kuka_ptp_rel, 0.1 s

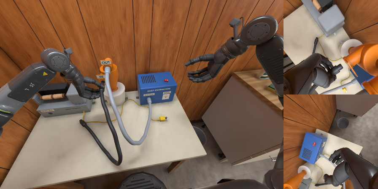R joints 59 64 -26 108 93 -99 143, 449 -288 1191, 37 81 -45, 3 -50 -87, 46, tips 15 16 124, 21 77 125, 4 78 125, -13 78 122, -28 80 109. L joints 71 41 -57 96 -98 92 -38, 507 129 1079, 12 -81 -57, -6 -58 81, 19, tips 17 -31 124, 21 -65 126, 5 -65 126, -12 -61 122, -28 -59 110. Torso joints 369. Base. Head -9 46. Camera 73 -14 1462, 68 -11 -72, -16 -99 0

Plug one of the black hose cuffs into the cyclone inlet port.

R: PTP_REL {A1 0.02, A2 -0.07, A3 -0.05, A4 -0.12, A5 -0.06, A6 -0.01, A7 -0.06}
R: GRIP(46.4)
L: PTP_REL {A1 0.64, A2 -0.96, A3 -0.46, A4 -1.80, A5 -0.28, A6 0.51, A7 -1.17}
L: GRIP(4.4)
